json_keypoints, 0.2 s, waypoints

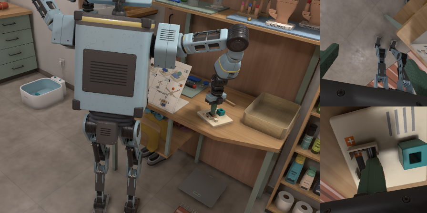R 96 -547 51, 0 -1 -100, 56 -83 1, 0. L 380 261 358, 0 0 -100, 0 -100 0, 110. Base. Camera -1281 -305 900, 85 4 -53, 10 -99 8
{"right": {"points": [95.8, -545.0, 171.5, 90.7, -538.4, 51.3, 101.9, -555.0, 51.6]}, "left": {"points": [379.6, 261.5, 477.7, 379.5, 196.4, 357.8, 379.5, 326.4, 357.6]}, "base": [0.0, 0.0, 0.000]}

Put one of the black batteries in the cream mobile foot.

{"right": {"points": [95.8, -545.0, 165.5, 90.7, -538.4, 45.3, 101.9, -555.0, 45.6]}, "left": {"points": [379.7, 261.5, 477.6, 379.5, 196.3, 357.7, 379.6, 326.3, 357.6]}}
